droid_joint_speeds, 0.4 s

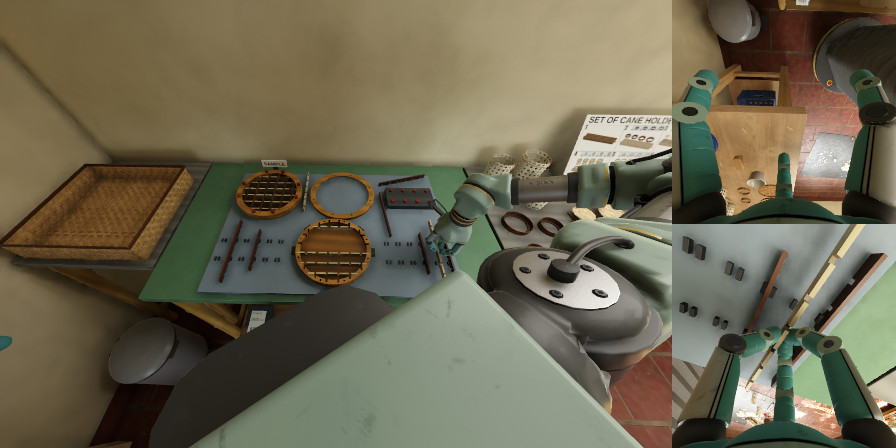R joints 67 98 -104 122 -128 67 -46, 236 -495 48, 1 0 -100, -54 -84 0, 1, tips 0 -11 147, 6 4 145, -5 4 146. L joints 114 77 -96 120 -123 129 -93, 358 401 317, 0 0 -100, 0 -100 0, 142, tips 0 82 147, 71 -41 147, -71 -41 147. Torso joints 417. Base. Head -30 53. Camera 88 -38 644, 52 -31 -80, -51 -86 0

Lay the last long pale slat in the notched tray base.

[0.08, -0.52, 0.19, 0.25, -0.30, 0.52, 1.66, 1.00, 0.000, 0.000, 0.000, 0.000, 0.000, 0.000, 0.000, 0.000, 0.000, 0.00, -0.01, 0.00, -0.01, 0.00, 0.00, 0.00, 0.00, 0.000, 0.000, 0.000, 0.000, 0.000, 0.000, 0.000, 0.000, 0.000, 0.000, 0.000, 0.000, 0.000, 0.00, 0.00]
